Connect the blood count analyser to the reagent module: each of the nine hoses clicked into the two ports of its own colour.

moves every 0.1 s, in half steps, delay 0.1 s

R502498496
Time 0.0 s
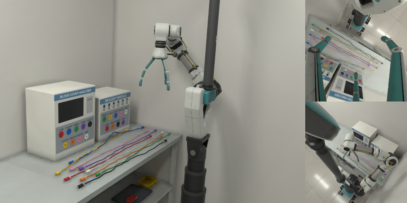C514 R513584690500600500452500412175t500404700i583548700m417548700e536532775

R508498509t500506500i495497500m505497500
R520498530t500512500i490494500m510494500
R536498560t500511500i490494500m510494500
R550498589t500511500i491495500m509495500
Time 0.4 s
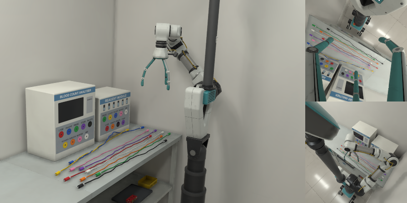C514 R514584692500600500452500412159t500414700i575543700m425543700e537532777

R562500607t500511500i490495500m510495500
R568500616t500511500i491495500m509495500e591540600
R562500607t500511500i491495500m509495500
R553498590t500511500i491494500m509494500
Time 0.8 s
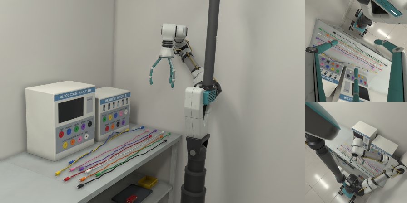C514 R525584711500600499453499412128t500430700i561536700m439536700e551539794

R503498498500500500500t500511500i491494500m509494500
Rt500511500i490494500m510494500
Rt500511500i490495500m510495500
Rt500511500i490495500m510495500
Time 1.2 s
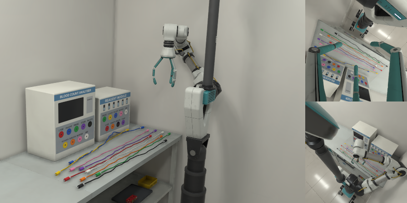C514 R525584711500600499453499412102t500444700i550529700m450529700e551539794

Rt500512500i490494500m510494500
R502498499t500512500i490494500m510494500
Rt500512500i490494500m510494500
Rt500512500i489494500m511494500
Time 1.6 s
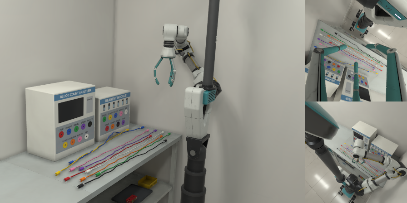C514 R525584711500600499453500412067t500462700i536521700m464521700e552539794

Rt500513500i489494500m511494500 B500501501
Rt500506500i490494500m510494500 B499507503
Rt500504500i495497500m505497500 B497516507
Rt500504499i496498499m504498499 B495527511
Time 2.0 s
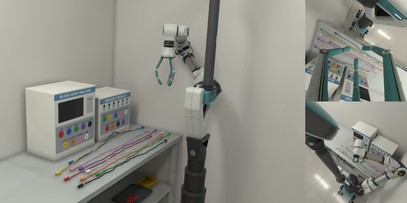C514 R524584710500600499453499412041t500473700i523513700m477513700e549539791

Rt500502500i499499500m501499500 B493536515
B492544518
Rt500499500 B491551521
B489557523
